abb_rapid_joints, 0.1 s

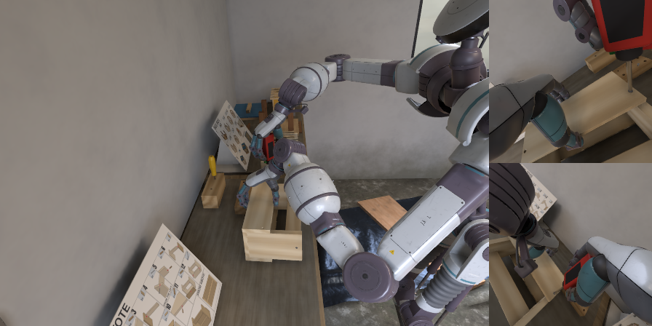R joints 94 58 -83 124 61 -65 47, 618 -141 1118, 0 1 -100, 91 41 0, 35, tips 11 29 152, 30 81 154, 7 88 155. L joints 56 24 -53 113 21 -96 54, 648 -10 987, -2 0 -100, -100 5 2, 88, tips 22 -5 154, 29 -113 155, 6 -114 154. Torso joints 544. Base. Camera 536 945 1704, 14 -86 -49, -99 -11 -9
T_ROB_R: MoveAbsJ [94.5,57.7,-83.0,123.6,60.7,-65.1,47.1], vmax, fine, tool0;
T_ROB_R: g_MoveTo 35.4;
T_ROB_R: Set_thumb [11.4,29.0,151.7];
T_ROB_R: Set_index [29.6,81.3,154.0];
T_ROB_R: Set_middle [6.7,88.4,154.6];
T_ROB_L: MoveAbsJ [55.5,23.8,-52.7,112.8,21.0,-96.1,54.2], vmax, fine, tool0;
T_ROB_L: g_MoveTo 88.3;
T_ROB_L: Set_thumb [21.7,-5.1,153.5];
T_ROB_L: Set_index [29.3,-113.5,154.8];
T_ROB_L: Set_middle [6.0,-114.1,154.4];
Set_torso [543.8];
Set_base [0.0,0.0,0.0];

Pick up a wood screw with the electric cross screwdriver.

T_ROB_R: MoveAbsJ [93.9,57.5,-83.5,123.5,59.5,-65.4,48.2], vmax, fine, tool0;
T_ROB_R: g_MoveTo 20.8;
T_ROB_R: Set_thumb [25.7,69.3,138.8];
T_ROB_R: Set_index [29.5,55.7,144.4];
T_ROB_R: Set_middle [6.3,70.6,149.0];
T_ROB_L: MoveAbsJ [55.7,23.5,-52.7,112.4,21.4,-96.5,54.0], vmax, fine, tool0;
T_ROB_L: g_MoveTo 73.8;
T_ROB_L: Set_thumb [23.8,-48.8,148.5];
T_ROB_L: Set_index [28.5,-84.1,153.8];
T_ROB_L: Set_middle [6.3,-98.9,153.8];
Set_torso [542.5];
